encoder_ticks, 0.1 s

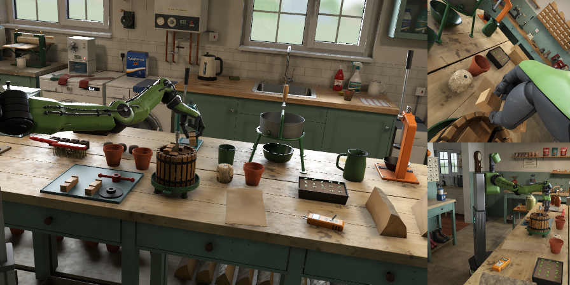R joints 45 70 39 -90 57, 282 -824 225, -18 -6 -98, -39 -91 13, 21, tips 15 29 124, 23 65 125, 6 65 125, -10 43 55. Torso joints 752. Base. Camera -1205 -116 766, 83 -45 -33, -46 -89 7
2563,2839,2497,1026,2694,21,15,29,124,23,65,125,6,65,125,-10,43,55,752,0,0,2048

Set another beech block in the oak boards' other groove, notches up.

2621,2854,2421,982,2748,6,16,50,117,22,55,122,6,55,121,-10,43,56,752,0,0,2048
